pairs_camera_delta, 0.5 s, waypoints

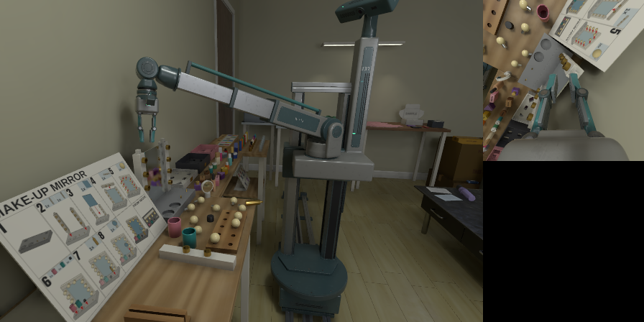R -326 -79 884, -4 99 11, -87 2 -49, 20. Base. Camera 492, 1 -96 -29

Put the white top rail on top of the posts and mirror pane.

position x=+84 y=+112 z=-110 rotation rx=+9.1 ry=-34.6 rz=-7.7 grip=+22 | base forward=+0 left=+0 turn_left=+0.0
